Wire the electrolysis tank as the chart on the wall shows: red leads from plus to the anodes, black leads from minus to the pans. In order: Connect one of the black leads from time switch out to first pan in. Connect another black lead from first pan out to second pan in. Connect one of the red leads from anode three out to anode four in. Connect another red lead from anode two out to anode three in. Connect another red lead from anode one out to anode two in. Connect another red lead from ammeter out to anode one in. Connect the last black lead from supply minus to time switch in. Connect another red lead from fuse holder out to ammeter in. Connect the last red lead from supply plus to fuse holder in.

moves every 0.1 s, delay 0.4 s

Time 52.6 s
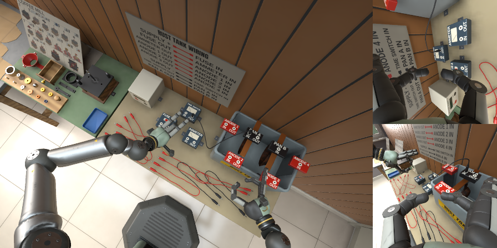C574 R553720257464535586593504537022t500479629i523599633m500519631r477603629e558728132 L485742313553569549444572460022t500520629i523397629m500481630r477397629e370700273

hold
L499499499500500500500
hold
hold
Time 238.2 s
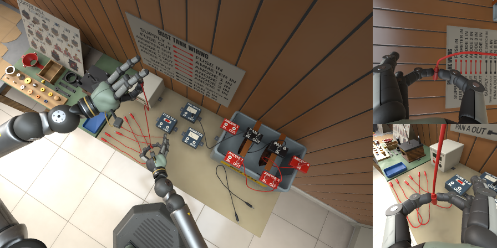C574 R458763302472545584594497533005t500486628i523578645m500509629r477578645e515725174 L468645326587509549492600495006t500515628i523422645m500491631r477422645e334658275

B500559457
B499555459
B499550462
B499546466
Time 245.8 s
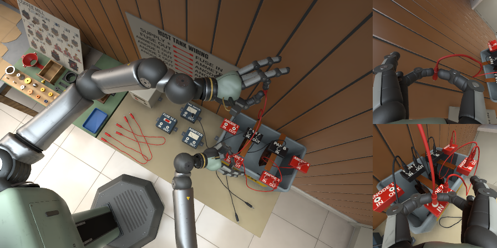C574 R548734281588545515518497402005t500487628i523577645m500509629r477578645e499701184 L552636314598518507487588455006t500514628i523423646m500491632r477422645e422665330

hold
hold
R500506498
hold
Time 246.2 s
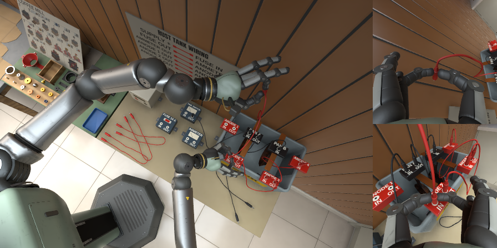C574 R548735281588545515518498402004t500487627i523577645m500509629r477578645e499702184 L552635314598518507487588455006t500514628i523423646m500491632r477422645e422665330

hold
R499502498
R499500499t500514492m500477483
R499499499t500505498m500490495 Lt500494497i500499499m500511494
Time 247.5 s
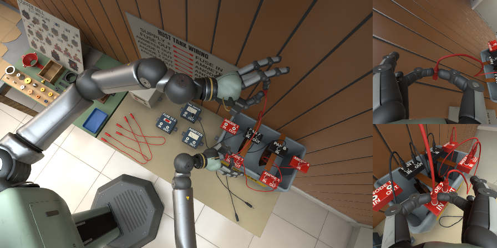C574 R549736281588546515518497402009t500484628i523577645m500511630r477578645e499702185 L552636314598518507487588455006t500515628i523422645m500492632r477422645e422665330

Rt500501501i500511492r500512491
Ri500509494r500508493
hold
Ri500505497m500499500r500502498
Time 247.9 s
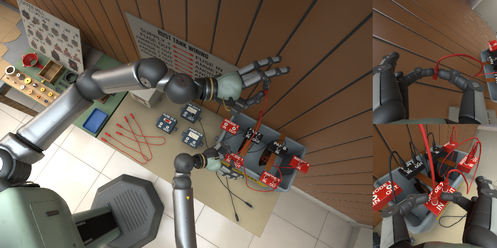C574 R548736281588546515518497402023t500478628i523590639m500519630r477592638e499702184 L552636314598518507487588455006t500515628i523422645m500492632r477422645e422665330

hold
Ri500502498r500502498
L499500499
R494498498 L496509497498500501500
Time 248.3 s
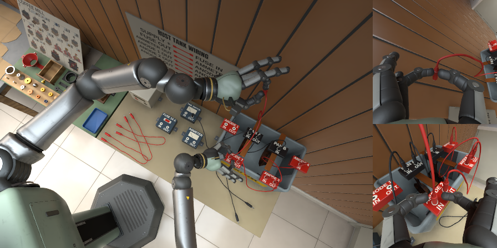C574 R549736281588546515518497402023t500479629i523600631m500520631r477598633e499702185 L552636314598518507487588455006t500515628i523422645m500492632r477422645e422665330

R488496497 L491521496495500501500
R482492496i500503497 L486534494490500501500
R478487495 L483545494485500502500
R479478493497498499500 L483551493482500503500
R482470490492495499500 L483552493481500504500e480535502
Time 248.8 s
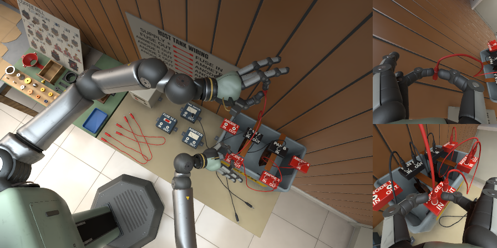C574 R547736280588546515518497402022t500479629i523601631m500519631r477596635e500701184 L552639313598519507486587453006t500515628i523422645m500492632r477422645e421668331

R488467487488492498500 L484553492481500504500e479532501
R494470485486490497500 L486550493483499504500
R499472483485489496500 L488553493483499504500
R503474482485489496500 L489553495482499504500
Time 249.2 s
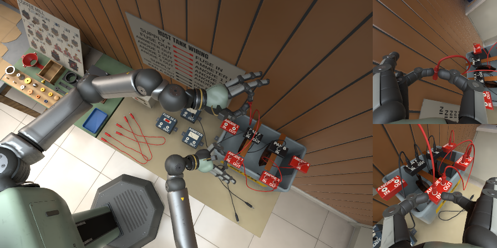C574 R539729278588545516521494402022t500479629i523601631m500519631r477595635e504694183 L545659311597523502484573434006t500515628i523422645m500492632r477422645e413684332

R505475481485489496500 L491553497482499505500e484526493
R506476481485489495500 L495552497482499505500e488523492
R508476481486489495500 L501554499483498506500e494521489
R509477481486489495500 L508553502483497506500e501519486
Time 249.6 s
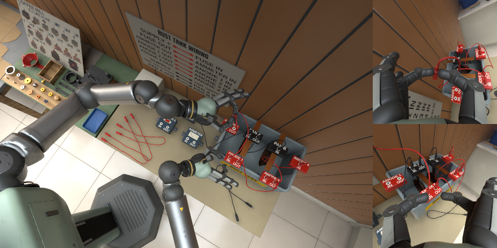C574 R537716272587545520534473410022t500479629i523601631m500519631r477595635e507691174 L539682309596529496481552417006t500515628i523422645m500492632r477422645e404698331

R508481484488491496500 L519546507483497506500
R505487487491494497500 L528538511483498506500
R503492493495497498500 L530525512486498505500t500493496m500511493
L525511510491498503500t500492495m500513491
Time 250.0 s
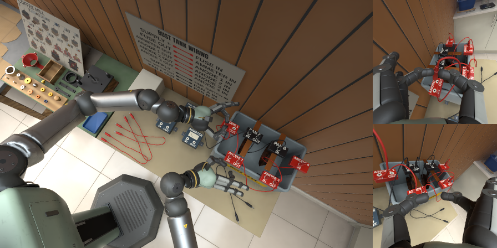C574 R540706264586544524546452425022t500479629i523601631m500519631r477595635e507694163 L539705309593534490480527406006t500515628i523422645m500492632r477422645e400707327

L514504505495499502500t500490494m500515490
Lt500491495i500501500
L498497500500499500500t500494496i500501501m500510493r500501500
R498499499
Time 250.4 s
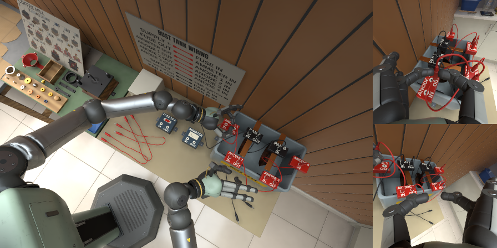C574 R543701260586544526550442435022t500479629i523601631m500519631r477595635e506696159 L551720313591538484482503402006t500515628i523422645m500492632r477422645e411706320

hold
L500501499t500493496i500499500m500512493r500499499
L500513499499500497500t500491494m500515490
L501526499498500493500
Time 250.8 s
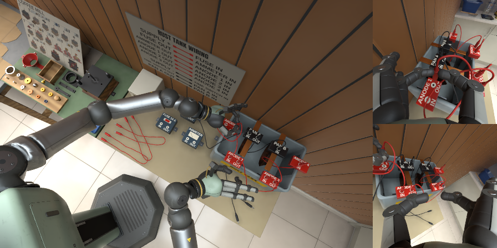C574 R542701260586544526549442435022t500479629i523601631m500519631r477595635e506696159 L553721314591539484483500402006t500515628i523423645m500492632r477423646e413706320

L500525499499500494500t500489494m500517489r500499500
L499513499t500490495m500516490
L499504499
L499501499
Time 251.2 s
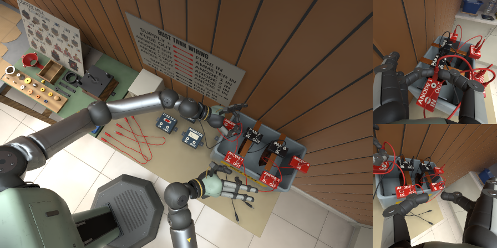C574 R543701260586544526549442435022t500479629i523601631m500519631r477595635e506696159 L553725315592536484483500402006t500515628i523422645m500491631r477423645e411709318

hold
hold
L498500500499500499500
L497502500
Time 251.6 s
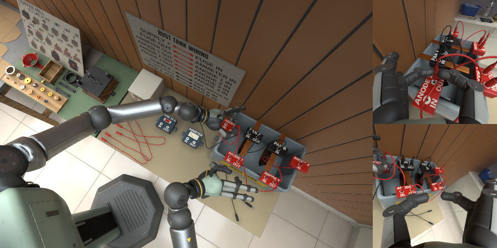C574 R542701260586544526549442435022t500479629i523601631m500519631r477595635e506696159 L554730314593533484483500402005t500514629i523421645m500491632r477422645e411711316

L497505500499500500500
L498509499t500489494m500519487
Lt500487492m500522484e502498500
Lt500485491m500525481
L498507500t500483489m500527478
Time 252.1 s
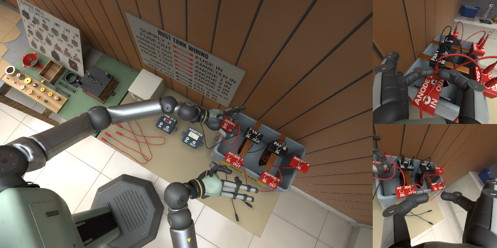C574 R542701260586544526549442435022t500479629i523601631m500519631r477595635e506696159 L553730315594531483483499402005t500514629i523421645m500491632r477422645e410712316

Lt500482488m500529476
L498506500t500481487m500530474
L498501500
L498496499
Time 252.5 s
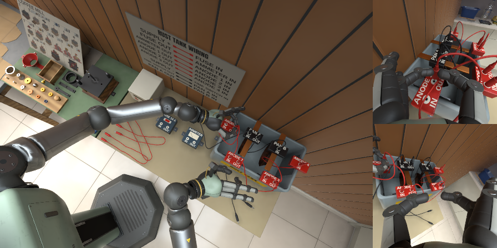C574 R542701260586544526549442435022t500479629i523601631m500519631r477595635e506696159 L553731314594531483483499402005t500514629i523421645m500491632r477422645e411711317

L498494500
L497494500t500482487m500529475r500501500
Lt500485491i500502501m500525481r500503501
Lt500488493i500503501m500520486r500505502
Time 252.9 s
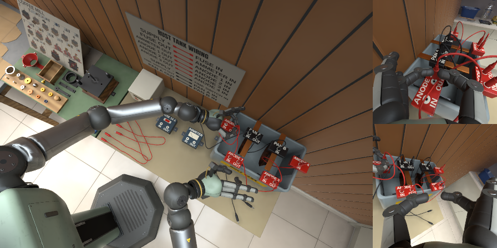C574 R542701260586544526549442435022t500479629i523601631m500519631r477595635e506696159 L553731314593532483483498402005t500514629i523421645m500491632r477422645e410711317

Lt500490495i500502501m500518489r500503501
Li500501500r500500501
L500499499500500499500t500490494m500518488r500498499
L499500499500500497500
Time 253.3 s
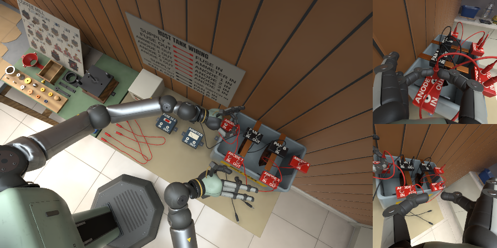C574 R542701260586544526549442435022t500479629i523601631m500519631r477595635e506696159 L553730315593532483483499402005t500514629i523422646m500491632r477424645e410711317

L498503499500500496500
L498506499500500497500
L499507499
L499505499
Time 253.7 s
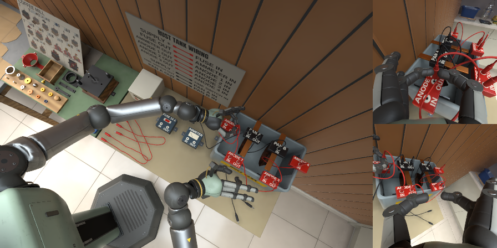C574 R542701260586544526549442435022t500479629i523601631m500519631r477595635e506696159 L553730315594531483483499402005t500514629i523424646m500491632r477424646e410712317

Lt500489493i500499499m500519487r500499500
Lt500487492m500522484
Lt500485490m500524481r500499500
L499503499500500500500t500482488i500499500m500528477
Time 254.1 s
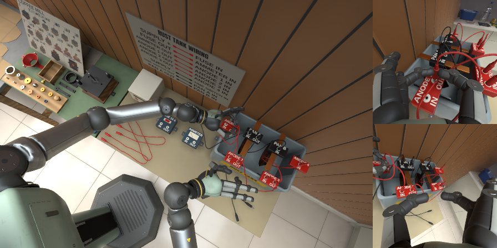C574 R542701260586544526549442435022t500479629i523601631m500519631r477595635e506696159 L553732315595527483483499402005t500514629i523424646m500491632r477424645e409713316

L498505500498500496500t500481486m500530474
L496509500496500493500t500480485m500531472
L496512500
L497512499
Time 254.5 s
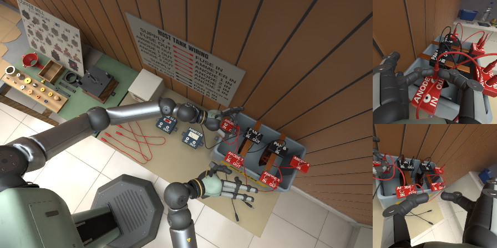C574 R542701260586544526549442435022t500479629i523601631m500519631r477595635e506696159 L553732315595527483482500402005t500514629i523423645m500491632r477423645e409713316

L497515499
L497517499500500501500
hold
hold
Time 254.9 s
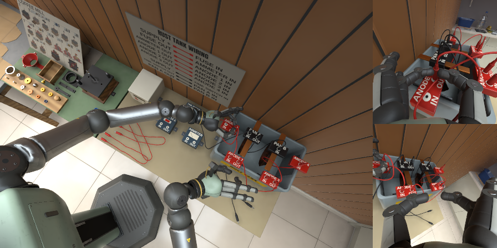C574 R542701260586544526549442435022t500479629i523601631m500519631r477595635e506696159 L552733315597519482482498402005t500514630i523422645m500491632r477422645e408716314

L499506499500500501500m500531473
L500500499500500500500t500486490i500493497m500523481r500493497
L500499499t500497496i500485491m500506493r500486492
Lt500506500i500483490m500492498r500478486
Lt500507500i500481486m500489498r500482487
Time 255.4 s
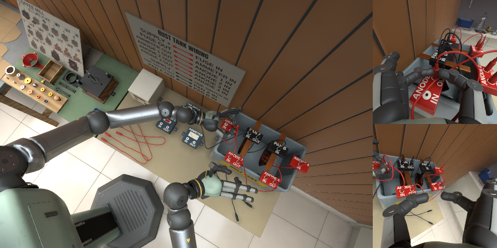C574 R542701260586544526549442435022t500479629i523601631m500519631r477595635e506696159 L552734315597518482482498402005t500514629i523422645m500491632r477423645e408716313

Lt500508501m500488500r500487490
Lm500493500
Lt500502500i500496497m500498500
L498498499
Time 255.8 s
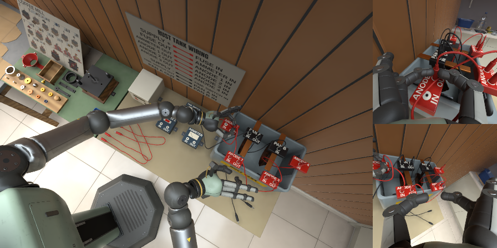C574 R543701260586544526549442435022t500479629i523601631m500519631r477595635e506696159 L552735315597518482482498402008t500515628i523408637m500489630r477407636e407716313

hold
hold
hold
L501498499502500506500
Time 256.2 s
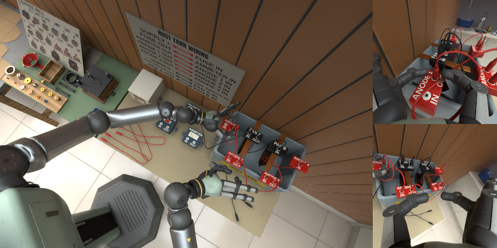C574 R542701260586544526549442435022t500479629i523601631m500519631r477595635e506696159 L552734315597518482482498402023t500521629i523397629m500480630r477398629e407717313

L503498498504500511500
L503498498504500513500
L502500498504500513500
L501498499503500509500
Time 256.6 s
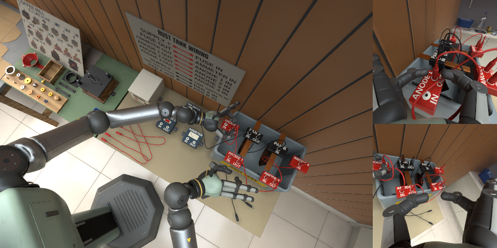C574 R542701260586544526549442435022t500479629i523601631m500519631r477595635e506696159 L552734315596522482482498402023t500521629i523397629m500481630r477398629e408716314

hold
hold
Lt500497500m500501500
Lt500494500m500504500
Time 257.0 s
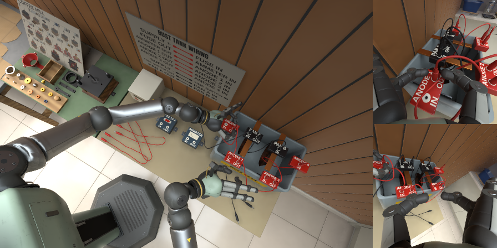C574 R542701260586544526549442435022t500479629i523601631m500519631r477595635e506696159 L554734314591538484483500402023t500521629i523397629m500481630r477398629e413710316

hold
Lm500504500
Lt500497500m500504500
Lt500502500m500504501
Lm500504501
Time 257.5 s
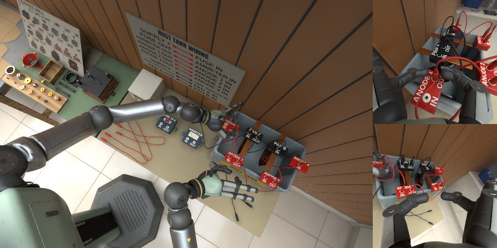C574 R542701260586544526549442435022t500479629i523601631m500519631r477595635e506696159 L554734314591539484483500402018t500518629i523397629m500482630r477398629e413710316

Lm500505501
Lm500505500
L499499499t500499500m500501499
Lt500491496i500503503m500512492r500502502
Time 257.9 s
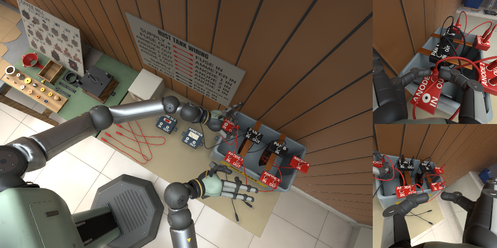C574 R542701260586544526549442435022t500479629i523601631m500519631r477595635e506696159 L554734314591539484483500402012t500517629i523397629m500487631r477398629e413710316

Lt500484491i500506505m500522484r500504503
Lt500480487m500528477r500506505
Li500506505r500506505
Li500506505r500506505
Li500506505r500507505
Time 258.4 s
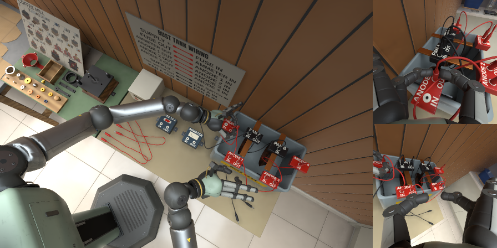C574 R542701260586544526549442435022t500479629i523601631m500519631r477595635e506696159 L554734314591539484483500402006t500515628i523399631m500491630r477399630e413710316

Li500507505r500507504
Lt500482489m500528479r500507504
L498498500499500501500r500507504
L499497500497500502500i500502501m500528478r500506504
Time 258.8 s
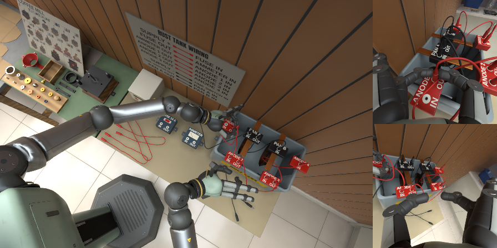C574 R542701260586544526549442435022t500479629i523601631m500519631r477595635e506696159 L554735314591539484483500402005t500513627i523406637m500491630r477406636e413710316

L499500499498500502500t500482488i500502501r500506503
L498504499i500503502r500506503
L497508500i500504502r500506503
L497512500e501499500
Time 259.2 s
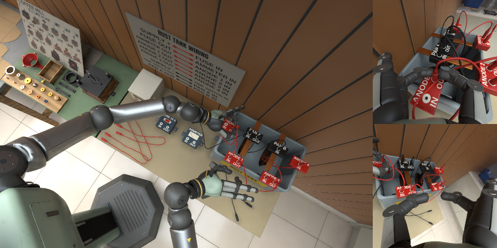C574 R542701260586544526549442435022t500479629i523601631m500519631r477595635e506696159 L554735314590540483483498402005t500513628i523411640m500491630r477415641e414709316

L497513500
Li500502501
Li500503501
hold
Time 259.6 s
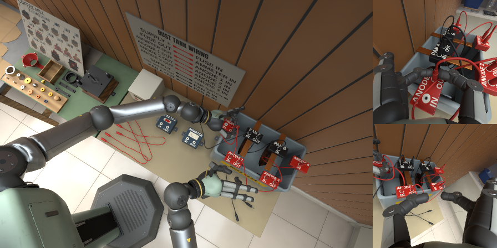C574 R542701260586544526549442435022t500479629i523601631m500519631r477595635e506696159 L554735314590539483483498402005t500513627i523416643m500491630r477421644e414709316

L497511500
L498505500i500503501
L499499499t500483489
L499498499t500488493i500496498m500521486r500494497
Lt500499499i500486492m500504496r500484491
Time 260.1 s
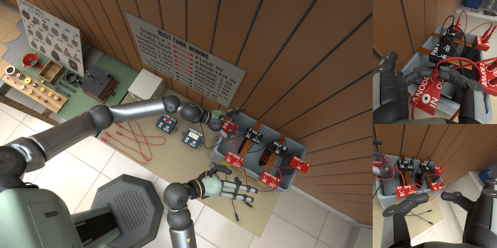C574 R542701260586544526549442435022t500479629i523601631m500519631r477595635e506696159 L554735314590540483482498402005t500513627i523419644m500491630r477422645e414708316

Lt500507502i500481489m500492501r500482489
Lt500508502i500482488m500490501r500483489
Lt500508502i500488491m500490501r500487491
Lt500505501i500494495
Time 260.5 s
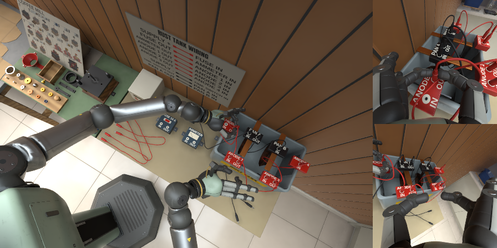C574 R543701260586544526549442435022t500479629i523601631m500519631r477595635e506696159 L554735314590541483483498402006t500513628i523417642m500490630r477417642e414708317

Lt500502500i500496497m500498500
Lm500501500
hold
Lr500498498
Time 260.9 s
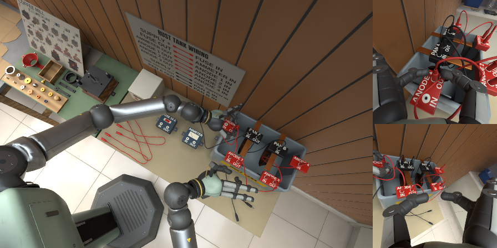C574 R542701260586544526549442435022t500479629i523601631m500519631r477595635e506696159 L554735314590541483483498402023t500521629i523400632m500480631r477398630e414708317

hold
Lt500499500
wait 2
L493497500
L487495501
L481492503
L477487505
L475477505
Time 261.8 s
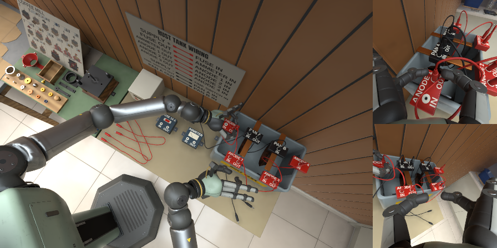C574 R542701260586544526549442435022t500479629i523601631m500519631r477595635e506696159 L554734314590541483482498402022t500521629i523398630m500481631r477399631e413709317

L476469504
L484478502
L493492500
hold
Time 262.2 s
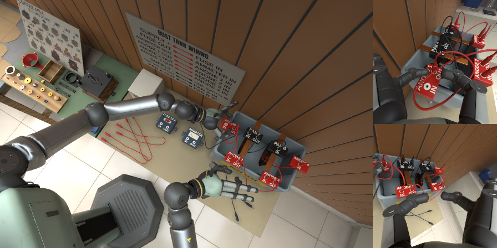C574 R542701260586544526549442435022t500479629i523601631m500519631r477595635e506696159 L546730316590541483483498402022t500521629i523398630m500481631r477399631e405710321

L500499499
hold
hold
L490499494
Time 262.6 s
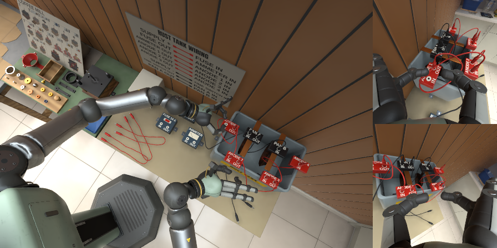C574 R542701260586544526549442435022t500479629i523601631m500519631r477595635e506696159 L540723317590541483483498402022t500521629i523398630m500481631r477399631e402710324

L481499489
L470499484e475508505
L464499480e470508505
L468499481e474507503
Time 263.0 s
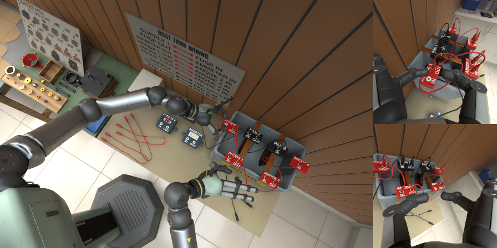C574 R542701260586544526549442435022t500479629i523601631m500519631r477595635e506696159 L540723316590541483482498402022t500521629i523398630m500481631r477399631e400710324

L477499486
L488500493
L497500497
L500499499
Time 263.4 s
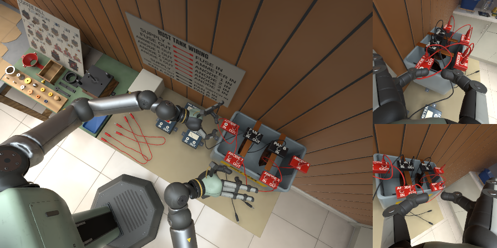C574 R542701260586544526549442435022t500479629i523601631m500519631r477595635e506696159 L527723309590541483483498402022t500521629i523398630m500481631r477399631e388714326

hold
B499500501
B495502508
B487505520
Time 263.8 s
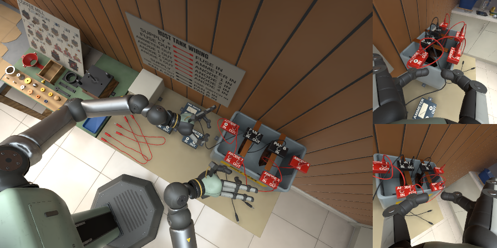C574 R542701260586544526549442435022t500479629i523601631m500519631r477595635e506696159 L523723307590541483483498402022t500521629i523398630m500481631r477399631e386714326

B478508535
B468511549
R494496500500500499500 B461514559
B456515566
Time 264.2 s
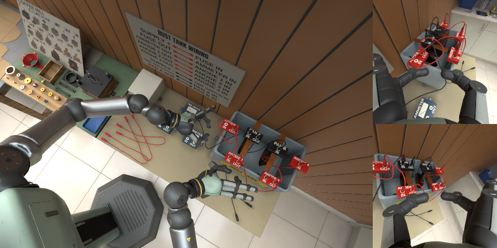C574 R541702262585544528551442436022t500479629i523601631m500519631r477595635e505696162 L521723309590541484484498401022t500521629i523398630m500481631r477399631e380714325

B454515571
B452516574
R500500498 B455515570
B458514566
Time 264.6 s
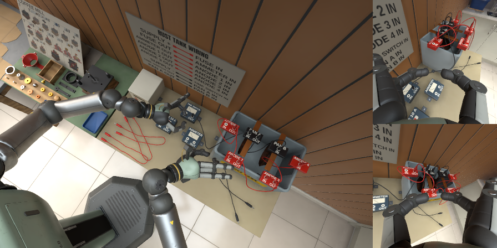C574 R514701283580543541560442444022t500479629i523601631m500519631r477595635e494695179 L487723325591541498499498400022t500521629i523398630m500481631r477399631e343714319

B462513560
B470510547
B478508534
B489504518
